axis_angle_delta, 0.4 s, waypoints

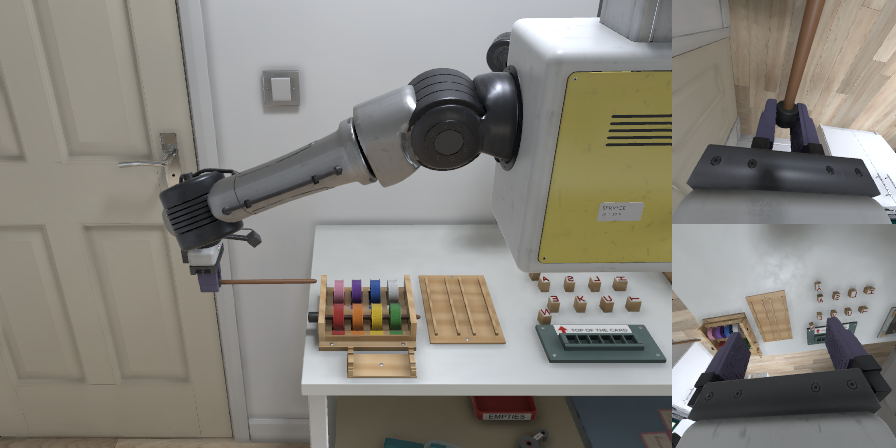R 542 33 329, 0 0 -100, 0 -100 0, 94. L 378 644 69, 0 -1 -100, -100 1 0, 21. Base. Camera -732 363 824, 87 1 -49, 0 -100 -1

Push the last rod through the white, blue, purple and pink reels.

right position: 0.0 0.0 0.0
left position: 0.2 0.3 -2.9; rotation: 0.99 -0.15 0.06 0.5; gripper: 1.2
base: 0.0 0.0 0.0
